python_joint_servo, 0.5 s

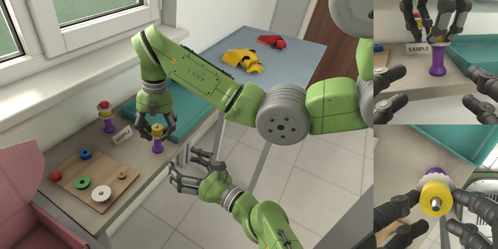R joints 23 -35 79 65 124 142 -80, 399 -335 87, 0 0 -100, -100 -2 0, 31, tips 18 -23 147, 18 24 147, -18 18 145, -18 -16 145. L joints -79 -10 8 80 73 41 1, 316 -267 46, 71 -69 -10, -70 -72 0, 65, tips 18 41 147, 18 -40 147, -18 -40 147, -18 40 147. Torso joints 658. Base. Camera 322 164 548, -1 -76 -65, -100 -3 6
right.servo_j([0.403, -0.607, 1.383, 1.140, 2.172, 2.475, -1.393])
right.gripper.move(0.031)
right.move_thumb(0.018, -0.023, 0.147)
right.move_index(0.018, 0.024, 0.147)
right.move_middle(-0.018, 0.018, 0.145)
right.move_ring(-0.018, -0.016, 0.145)
left.servo_j([-1.379, -0.171, 0.145, 1.398, 1.280, 0.707, 0.015])
left.gripper.move(0.065)
left.move_thumb(0.018, 0.041, 0.147)
left.move_index(0.018, -0.040, 0.147)
left.move_middle(-0.018, -0.040, 0.147)
left.move_ring(-0.018, 0.040, 0.147)
torso.move(0.658)
base.move(0.000, 0.000, 0.000)

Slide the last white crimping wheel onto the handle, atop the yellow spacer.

right.servo_j([0.403, -0.631, 1.474, 1.104, 2.120, 2.543, -1.460])
right.gripper.move(0.048)
right.move_thumb(0.018, -0.032, 0.147)
right.move_index(0.018, 0.032, 0.147)
right.move_middle(-0.018, 0.030, 0.147)
right.move_ring(-0.018, -0.030, 0.147)
